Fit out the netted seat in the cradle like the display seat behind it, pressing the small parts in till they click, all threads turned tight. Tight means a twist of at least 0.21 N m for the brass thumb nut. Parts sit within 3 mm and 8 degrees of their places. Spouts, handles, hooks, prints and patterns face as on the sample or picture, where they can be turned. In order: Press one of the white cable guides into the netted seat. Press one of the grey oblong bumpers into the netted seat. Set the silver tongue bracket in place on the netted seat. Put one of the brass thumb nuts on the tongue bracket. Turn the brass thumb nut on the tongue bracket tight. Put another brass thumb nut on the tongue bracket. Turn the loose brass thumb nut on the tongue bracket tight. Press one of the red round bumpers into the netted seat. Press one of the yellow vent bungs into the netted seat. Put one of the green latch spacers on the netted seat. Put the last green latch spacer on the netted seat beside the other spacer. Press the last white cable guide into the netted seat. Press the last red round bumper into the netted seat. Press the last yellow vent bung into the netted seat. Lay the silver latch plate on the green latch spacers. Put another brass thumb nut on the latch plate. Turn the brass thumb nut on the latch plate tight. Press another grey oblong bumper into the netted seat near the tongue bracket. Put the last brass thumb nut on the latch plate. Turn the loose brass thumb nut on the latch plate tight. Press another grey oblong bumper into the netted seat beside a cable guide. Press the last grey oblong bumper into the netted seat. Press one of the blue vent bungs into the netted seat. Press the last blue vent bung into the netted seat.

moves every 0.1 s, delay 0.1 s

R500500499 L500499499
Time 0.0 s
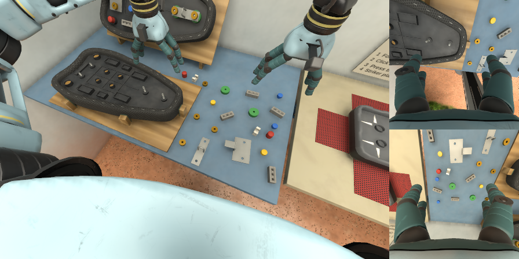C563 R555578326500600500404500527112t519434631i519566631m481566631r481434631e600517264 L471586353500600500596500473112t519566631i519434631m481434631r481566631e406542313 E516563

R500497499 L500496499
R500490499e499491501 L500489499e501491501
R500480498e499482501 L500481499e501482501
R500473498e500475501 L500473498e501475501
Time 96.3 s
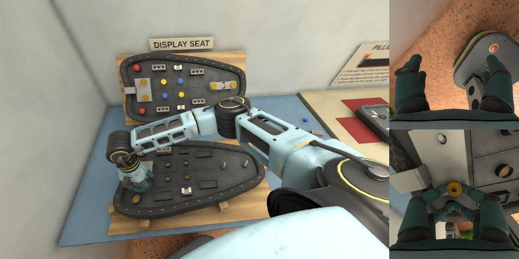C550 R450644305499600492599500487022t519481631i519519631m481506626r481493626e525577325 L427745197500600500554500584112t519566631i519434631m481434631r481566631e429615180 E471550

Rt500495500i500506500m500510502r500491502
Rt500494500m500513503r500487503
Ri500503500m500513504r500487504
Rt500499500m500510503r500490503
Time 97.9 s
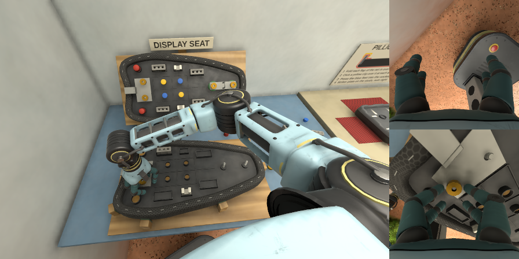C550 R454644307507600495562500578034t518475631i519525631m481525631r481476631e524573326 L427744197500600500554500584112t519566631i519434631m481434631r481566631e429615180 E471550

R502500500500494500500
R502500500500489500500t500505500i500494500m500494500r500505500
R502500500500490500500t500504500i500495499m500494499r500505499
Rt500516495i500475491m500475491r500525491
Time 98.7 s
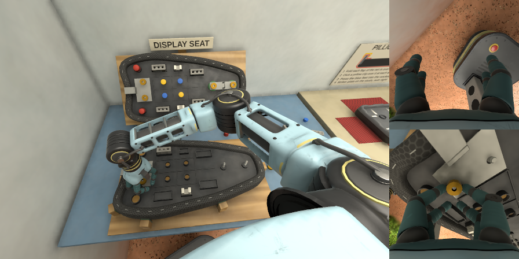C550 R454644307507600495554500584024t518480631i519521631m481512630r481487630e523573326 L427744197500600500554500584112t519566631i519434631m481434631r481566631e428615180 E471550

Rt500535478i500450460m500457461r500543462
Rt500536476i500450456m500462463r500537464
R499499500500504500500t500536476i500449455m500462463r500538463
R498499500500509500500t501534478i500451456m500463464r500537464
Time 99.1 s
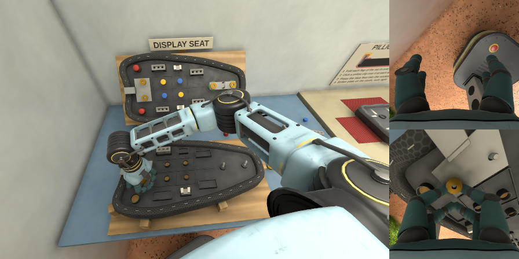C550 R454644307508600495555500584016t518484628i519516630m481504626r481495626e523573326 L427744197500600500554500584112t519566631i519434631m481434631r481566631e428615180 E471550

R497499500500513501500
R497499500500515501500
R497499500500515501500
R497499500500515501500
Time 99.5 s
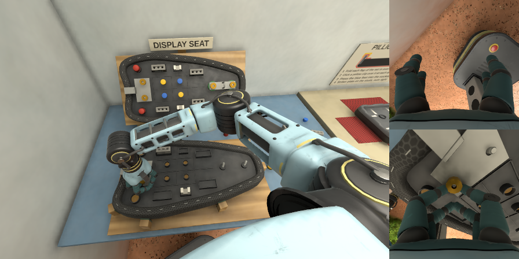C550 R454644306507600494566500575016t518484628i519516630m481504626r481495626e523574327 L427744198500600500554500584112t519566631i519434631m481434631r481566631e428615180 E471550

R497499501
hold
R498499502501503500500
hold
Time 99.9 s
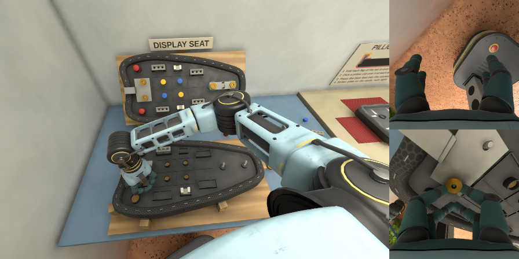C550 R454644306506600493572500569016t518484628i519516630m481504626r481495626e523574327 L427744198500600500554500584112t519566631i519434631m481434631r481566631e428615180 E471550

hold
R498499503500502501500
hold
hold
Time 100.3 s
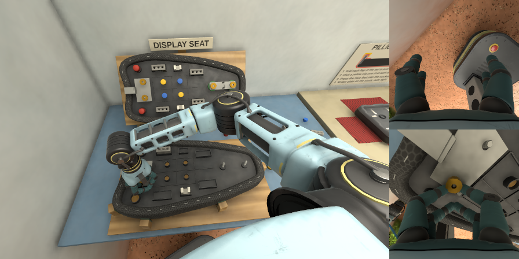C550 R454644306506600494573500569016t518484628i519516630m481504626r481495626e523574326 L427744198500600500554500584112t519566631i519434631m481434631r481566631e428615180 E471550

R500500500500500500500
hold
hold
hold
R500500500500500500500
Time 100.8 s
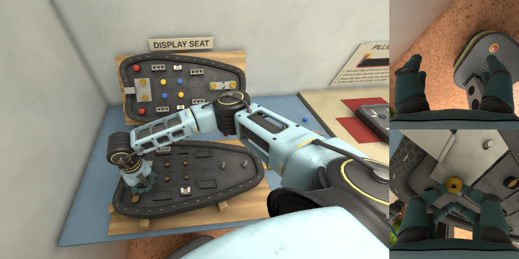C550 R454644305507600494572499569015t518485628i519516630m481504626r481495626e523574326 L427744197500600500554500584112t519566631i519434631m481434631r481566631e428615180 E471550

hold
Rt500533480
Rm500464464r500536464
Rt500524487i500461473m500473477r500527477
Rt501507497i500487495m500493495r500507495
Rt501498500i500501500m500505500r500495500
Rt501496500i500503500m500507500r500493500
Rt500495500i500505500m500510501r500490501
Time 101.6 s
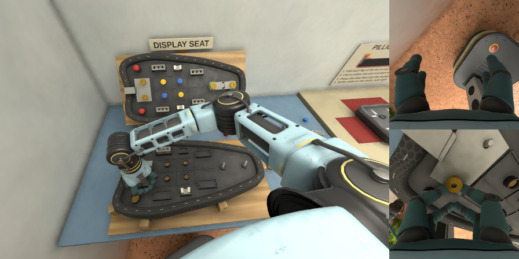C550 R454644305507600494572499569017t518484628i519517630m481506626r481494626e523574326 L427744197500600500554500584112t519566631i519434631m481434631r481566631e428615180 E471550

Rt500492501i500506500m500515503r500486503
R501500500t500491502i500507501m500514504r500487504
Rt500496502i500508501r500490503
R502500500500499500500t500500501m500506502r500494502
